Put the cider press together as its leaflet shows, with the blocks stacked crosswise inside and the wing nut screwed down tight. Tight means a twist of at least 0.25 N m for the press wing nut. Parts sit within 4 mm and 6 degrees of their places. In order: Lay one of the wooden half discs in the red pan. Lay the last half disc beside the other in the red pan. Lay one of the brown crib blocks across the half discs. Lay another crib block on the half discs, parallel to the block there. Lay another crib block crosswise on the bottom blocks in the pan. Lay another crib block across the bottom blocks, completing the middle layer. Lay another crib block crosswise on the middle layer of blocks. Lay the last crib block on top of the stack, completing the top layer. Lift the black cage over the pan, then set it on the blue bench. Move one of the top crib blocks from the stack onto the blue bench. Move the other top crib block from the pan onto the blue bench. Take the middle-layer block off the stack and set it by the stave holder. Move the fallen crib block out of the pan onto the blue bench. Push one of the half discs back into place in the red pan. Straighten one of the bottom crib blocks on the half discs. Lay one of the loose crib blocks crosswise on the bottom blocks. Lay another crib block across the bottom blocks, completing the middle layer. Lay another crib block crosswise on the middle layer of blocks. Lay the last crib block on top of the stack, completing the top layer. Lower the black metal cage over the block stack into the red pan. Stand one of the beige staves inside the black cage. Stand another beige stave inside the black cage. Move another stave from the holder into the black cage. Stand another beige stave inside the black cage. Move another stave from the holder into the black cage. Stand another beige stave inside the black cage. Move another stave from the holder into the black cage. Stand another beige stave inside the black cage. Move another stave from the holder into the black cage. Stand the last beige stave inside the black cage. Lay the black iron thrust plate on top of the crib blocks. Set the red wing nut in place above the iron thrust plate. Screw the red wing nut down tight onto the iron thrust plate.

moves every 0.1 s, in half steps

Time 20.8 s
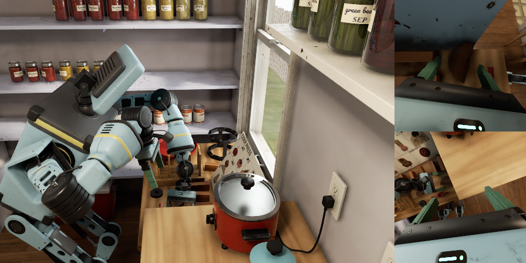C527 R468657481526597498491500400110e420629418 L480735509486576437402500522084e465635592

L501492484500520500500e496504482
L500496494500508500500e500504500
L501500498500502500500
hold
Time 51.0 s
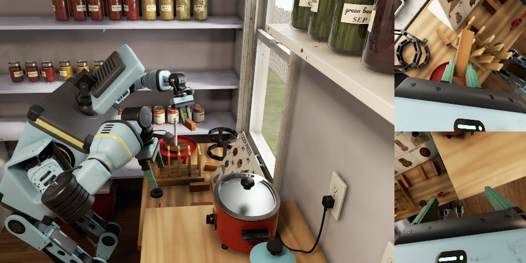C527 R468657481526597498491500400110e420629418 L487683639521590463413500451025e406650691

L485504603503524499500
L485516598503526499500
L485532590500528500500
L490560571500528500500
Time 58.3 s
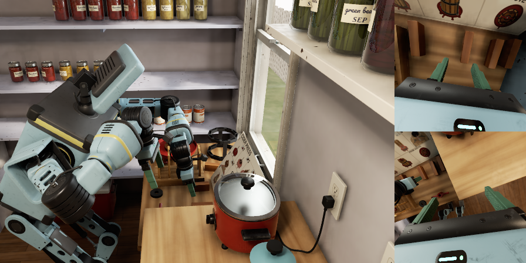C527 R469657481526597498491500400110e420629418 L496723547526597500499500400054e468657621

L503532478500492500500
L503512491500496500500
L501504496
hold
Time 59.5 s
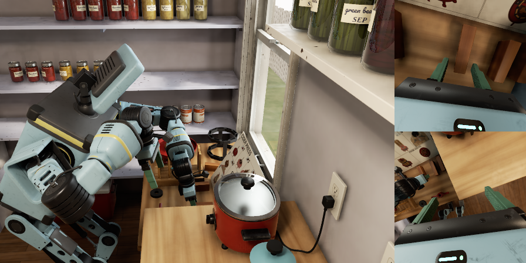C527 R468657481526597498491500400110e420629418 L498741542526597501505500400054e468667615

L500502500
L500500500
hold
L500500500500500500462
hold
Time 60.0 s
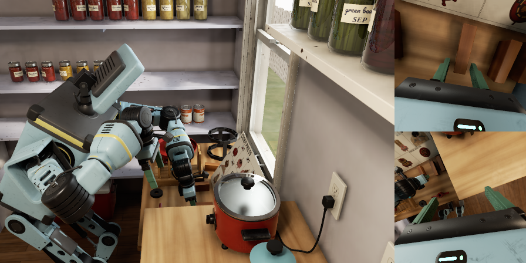C527 R468657481526597498491500400110e420629418 L498742542526597501505500400040e468667615

hold
hold
hold
hold
L500494500
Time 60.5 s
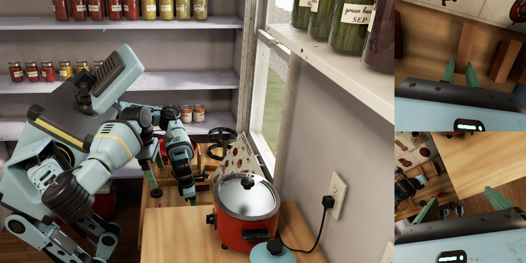C527 R468657481526597498491500400110e420629418 L498742542526597501505500400025e468667615

L499468502e504476506
L497440508500498500500e505458515
L489422526500486500500
L480418546500474500500
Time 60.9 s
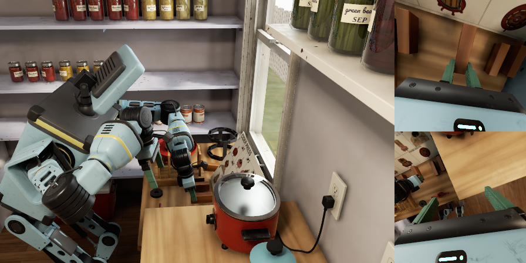C527 R468657481526597498491500400110e420630418 L497729546526597502512499401025e469660619

L475420559500468500500
L475420565502466501500
L474420567501466503500
L473422567501466503500
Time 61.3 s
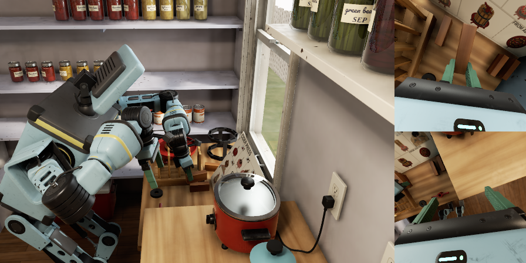C527 R468657481526597498491500400110e420630418 L491712560524597509536499407025e467652631

L471426570502464501500
L470430574500462500500e475460559
L468440580499462502500e471462564
L466452586501462503500
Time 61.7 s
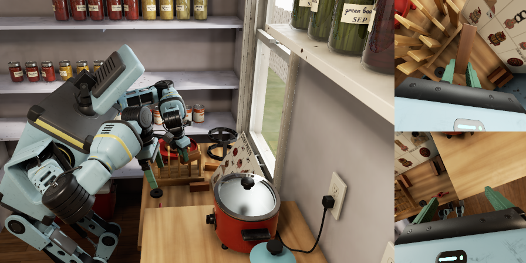C527 R468657481526597498491500400110e420630418 L485698577521597515560499420025e461643644

L462466591502464501500
L460478596502464501500
L461488599501464503500
L461496601499464502500
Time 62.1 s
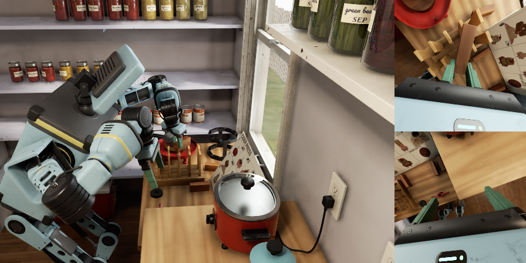C527 R468657481526597498491500400110e420630418 L477693598516597520579500439025e451642660

L461504601500464500500
L459512600502464501500e426508572
L460520596501464503500
L461526594501464503500
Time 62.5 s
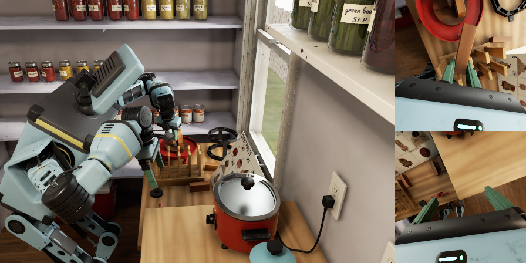C527 R468657481526597498491500400110e420629418 L469696619510597524592500462025e436645676

L461536592502464501500
L463542589500464500500
L465548587500464500500
L466554586502466501500
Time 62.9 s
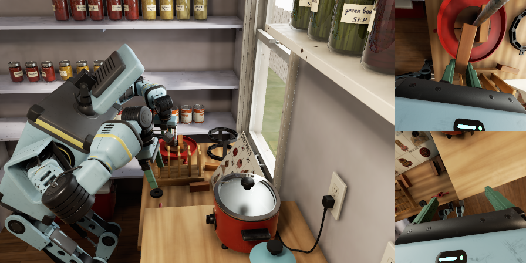C527 R468657481526597498491500400110e420629418 L461706638503597525599500488025e417651687

L470556581502466501500
L479552573500468500500
L506544551500480500500
L529532525
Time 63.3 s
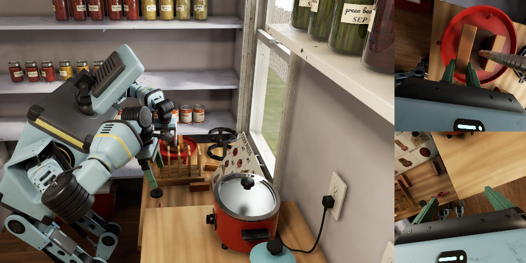C527 R468657481526597498491500400110e420629418 L460716652498597525600500507025e405655691

L532518507503498499500
L518508502
L508502503500500500500
L502500501
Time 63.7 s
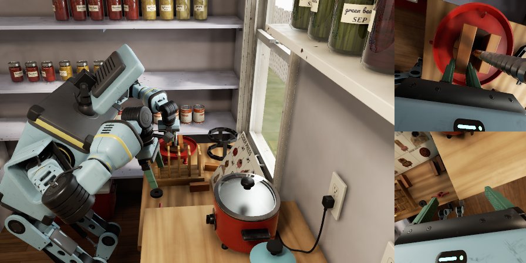C527 R468657481526597498491500400110e420629418 L464718652498597526600500507025e408655690

hold
L501500498
hold
hold
L509508503503500499500
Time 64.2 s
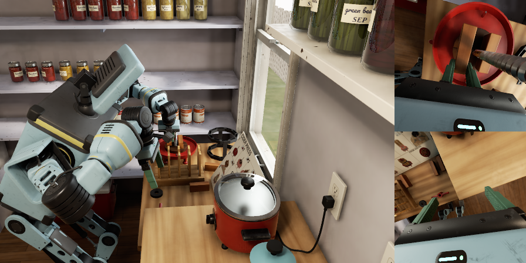C527 R468657481526597498491500400110e420629418 L464718652498597526600500507025e408655690

L516516503504500499500
L514522503504500499500
L506522500
L502518501
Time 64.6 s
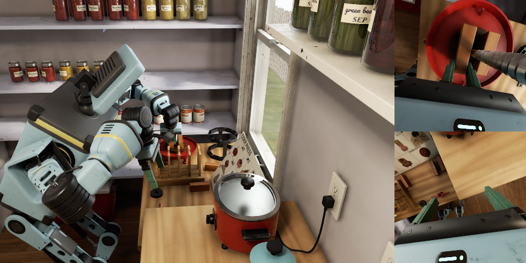C527 R469657481526597498491500400110e420629418 L466723653498596528600500507025e411656689

L500514500
L500510500
L500506500
L500504500
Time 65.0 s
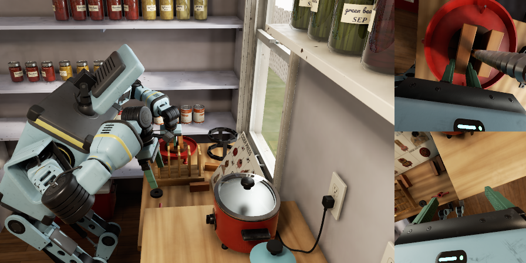C527 R468657481526597498491500400110e420629418 L466725653499596528600499507025e411656689

hold
hold
L500500500
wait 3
L500500500500500500510
L500500500500500500509
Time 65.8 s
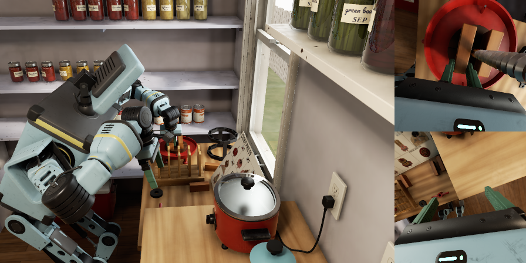C527 R468657481526597498491500400110e420629418 L466725652499596528600499507034e411656689

hold
hold
L500488500
L500460500
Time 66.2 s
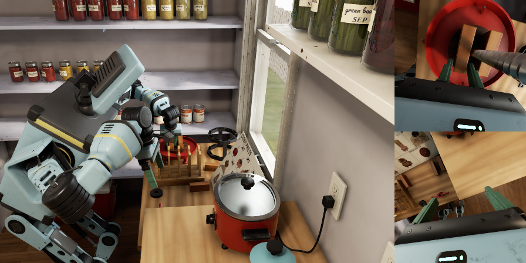C527 R468657481526597498491500400110e420629418 L466723653499596528600500507034e411656689

L499432497
L492416487
L492414470
L506426447501498503500
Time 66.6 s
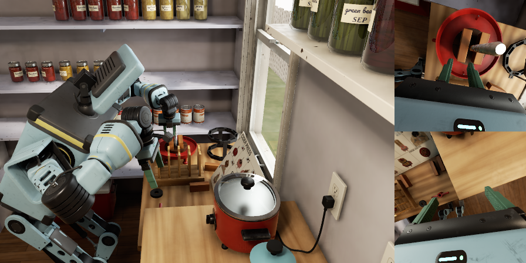C527 R468657481526597498491500400110e420629418 L465705648499596528600499507034e411654689

L525446428503498503507
L544472416504498501500e601482455
L555492409502498501517e605482443
L558500408e598486437
